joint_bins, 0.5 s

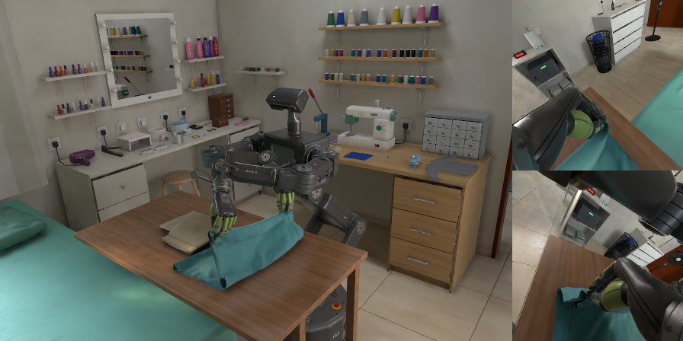R joints 90 -1 -85 116 -120 61 -132, 260 210 933, 4 16 -99, 22 96 16, 0, tips 14 36 125, 23 50 126, 6 52 126, -13 47 122, -27 49 109. L joints 97 30 -83 68 49 -101 118, 663 286 999, 36 -6 -93, -15 -99 0, 0, tips 13 -41 124, 23 -50 126, 3 -51 126, -12 -47 122, -28 -49 110. Torso joints 323. Base. Camera 1264 1335 1644, -57 -75 -34, -79 62 -5

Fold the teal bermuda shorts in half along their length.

128 128 128 128 128 128 128 0 128 128 128 128 128 128 128 128 128 128 128 128 128 128 128 128 128 128 128 128 128 129 0 128 128 128 128 128 128 128 128 128 128 128 128 128 128 128 128 128 128 128
